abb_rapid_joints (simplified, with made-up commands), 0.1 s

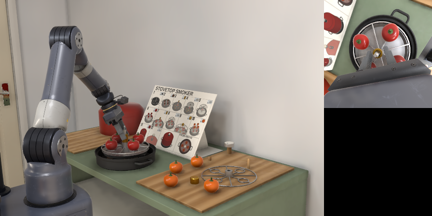R joints -36 36 87 -30 58 -79, 491 202 112, 29 -31 -91, -75 -66 -1, 38. Torso joints 512. Base. Camera -413 -1142 562, 62 75 -20, 77 -64 -3
MoveAbsJ [-36.5,35.7,86.8,-29.8,58.3,-78.6], v10, fine, tool0;
g_MoveTo 38.4;
Set_torso [512.2];
Set_base [0.0,0.0,0.0];

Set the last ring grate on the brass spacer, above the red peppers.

MoveAbsJ [-36.5,35.3,86.7,-29.6,58.7,-78.9], v20, fine, tool0;
Set_base [0.0,-0.2,0.0];
